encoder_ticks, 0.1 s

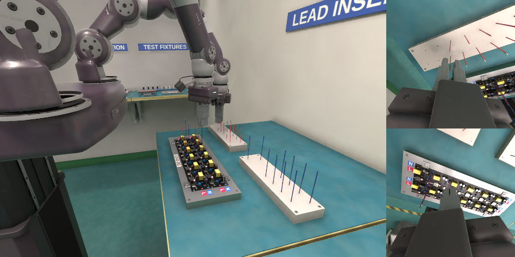R joints -38 34 25 88 0 33 6, 393 70 123, 0 0 -100, 54 -84 0, 0. L joints 3 44 23 80 -1 32 -34, 506 214 78, 0 1 -100, -52 -85 -1, 12. Torso joints 882. Base. Camera 228 -516 326, 20 92 -35, 97 -22 -2
1615,2434,2327,3053,2046,2423,2112,0,2081,2552,2310,2962,2039,2415,1664,12,882,0,0,2048

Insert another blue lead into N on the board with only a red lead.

1615,2441,2327,3048,2046,2422,2112,0,2081,2553,2310,2960,2039,2415,1664,12,882,0,0,2048
